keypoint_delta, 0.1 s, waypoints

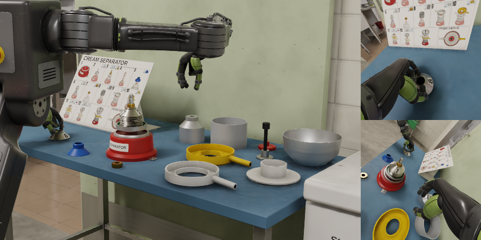R 35 286 1773, 0 100 -1, -69 0 72, 38, tips 15 20 124, 24 74 125, 6 73 125, -10 40 66, -21 39 59. L -439 502 1982, 47 88 -8, -16 0 -99, 17, tips 17 -23 107, 18 -68 108, 7 -43 66, -10 -41 58, -21 -40 53. Base. Camera 524, 0 22 98, 100 -1 0

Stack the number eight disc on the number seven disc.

R500500500503500497497500503t500500500i500500500m500500500r500500500l500500500 L503469498503501515498501487t500492497i501510496m500500498r500499499l500499498 B500500500
